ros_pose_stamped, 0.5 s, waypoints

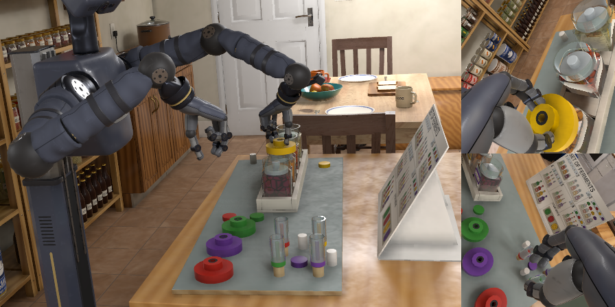R 460 -411 285, 0 1 -100, 77 64 0, 24, tips 15 27 124, 24 66 125, 6 66 125, -10 40 66, -21 39 60. L 566 92 172, 0 0 -100, 72 -69 0, 38, tips 15 -20 125, 24 -74 126, 6 -72 126, -10 -40 66, -22 -39 60. Base. Camera 753 -1741 669, -17 95 -28, 98 16 -8
right_pose: {position: {x: 0.4600, y: -0.4107, z: 0.2854}, orientation: {x: -0.423, y: -0.906, z: -0.002, w: 0.001}}
right_gripper: {position: 0.0241}
right_thumb: {thumb_x: 0.0148, thumb_y: 0.0272, thumb_z: 0.1244}
right_index: {index_x: 0.0239, index_y: 0.0663, index_z: 0.1250}
right_middle: {middle_x: 0.0062, middle_y: 0.0665, middle_z: 0.1252}
right_ring: {ring_x: -0.0099, ring_y: 0.0400, ring_z: 0.0660}
right_little: {little_x: -0.0215, little_y: 0.0388, little_z: 0.0599}
left_pose: {position: {x: 0.5659, y: 0.0918, z: 0.1721}, orientation: {x: 0.919, y: 0.394, z: 0.000, w: 0.002}}
left_gripper: {position: 0.0382}
left_thumb: {thumb_x: 0.0152, thumb_y: -0.0198, thumb_z: 0.1248}
left_index: {index_x: 0.0236, index_y: -0.0737, index_z: 0.1257}
left_middle: {middle_x: 0.0064, middle_y: -0.0724, middle_z: 0.1258}
left_ring: {ring_x: -0.0100, ring_y: -0.0401, ring_z: 0.0658}
left_little: {little_x: -0.0216, little_y: -0.0389, little_z: 0.0597}
base: {forward: 0.0000, left: 0.0000, turn_left: 0.000}

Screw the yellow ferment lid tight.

right_pose: {position: {x: 0.4602, y: -0.4105, z: 0.2854}, orientation: {x: -0.423, y: -0.906, z: -0.002, w: 0.001}}
right_gripper: {position: 0.0239}
right_thumb: {thumb_x: 0.0151, thumb_y: 0.0267, thumb_z: 0.1243}
right_index: {index_x: 0.0239, index_y: 0.0672, index_z: 0.1253}
right_middle: {middle_x: 0.0064, middle_y: 0.0658, middle_z: 0.1251}
right_ring: {ring_x: -0.0099, ring_y: 0.0400, ring_z: 0.0659}
right_little: {little_x: -0.0213, little_y: 0.0387, little_z: 0.0600}
left_pose: {position: {x: 0.5660, y: 0.0931, z: 0.1704}, orientation: {x: 0.993, y: 0.114, z: -0.002, w: -0.001}}
left_gripper: {position: 0.0200}
left_thumb: {thumb_x: 0.0183, thumb_y: -0.0546, thumb_z: 0.1125}
left_index: {index_x: 0.0218, index_y: -0.0562, index_z: 0.1212}
left_middle: {middle_x: 0.0054, middle_y: -0.0557, middle_z: 0.1193}
left_ring: {ring_x: -0.0100, ring_y: -0.0401, ring_z: 0.0628}
left_little: {little_x: -0.0206, little_y: -0.0389, little_z: 0.0567}
